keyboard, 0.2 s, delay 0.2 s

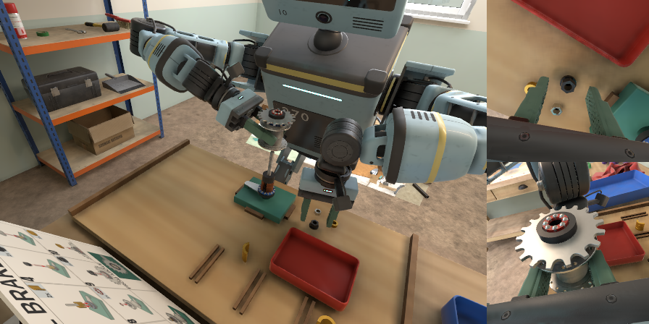R 87 277 490, 81 34 -48, -51 0 -86, 40. L 199 447 412, 1 100 1, -96 1 26, 48. Base. Camera 495, 4 59 81, 100 -6 0

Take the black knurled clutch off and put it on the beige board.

R> a19 f7 w12 x10 L> a15 r40 w10 e6
